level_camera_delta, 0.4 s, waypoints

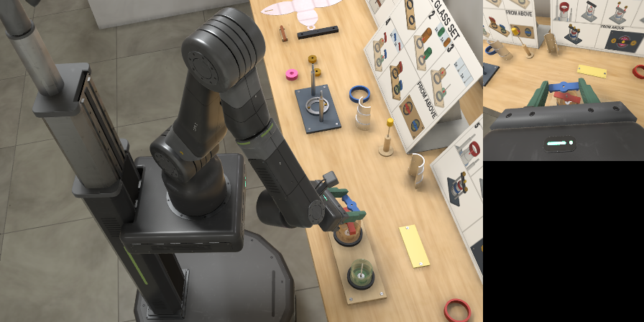R 124 1089 682, 70 61 37, 47 1 -88, 59. Camera 1226, -9 79 60, 99 11 0

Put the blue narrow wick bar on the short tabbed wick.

R509518407500530500490
